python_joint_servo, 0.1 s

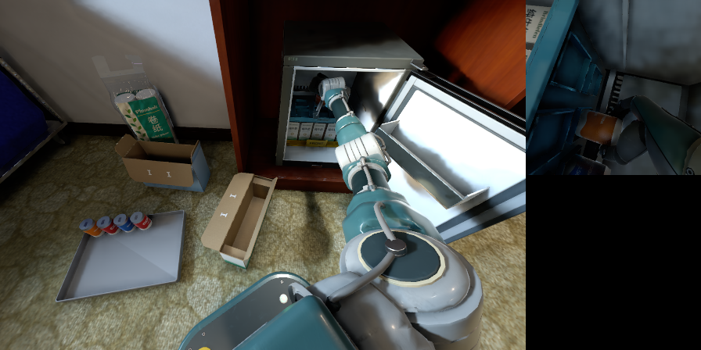R joints 53 48 -14 37 30 -28 -59, 672 -714 384, 22 -83 -52, 97 24 3, 49, tips 16 14 124, 24 78 126, 7 77 126, -11 43 56, -22 42 51. Torso joints 115. Base. Head -32 52. Camera 116 -44 829, 52 -32 -79, -53 -85 0
arm.servo_j([0.921, 0.833, -0.236, 0.644, 0.521, -0.487, -1.033])
arm.gripper.move(0.049)
arm.move_thumb(0.016, 0.014, 0.124)
arm.move_index(0.024, 0.078, 0.126)
arm.move_middle(0.007, 0.077, 0.126)
arm.move_ring(-0.011, 0.043, 0.056)
arm.move_little(-0.022, 0.042, 0.051)
torso.move(0.115)
base.move(0.000, 0.000, 0.000)
head.move(-0.558, 0.907)

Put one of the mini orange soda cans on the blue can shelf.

arm.servo_j([0.918, 0.834, -0.235, 0.645, 0.523, -0.485, -1.034])
arm.gripper.move(0.051)
arm.move_thumb(0.015, 0.013, 0.124)
arm.move_index(0.023, 0.080, 0.126)
arm.move_middle(0.007, 0.079, 0.126)
head.move(-0.556, 0.906)
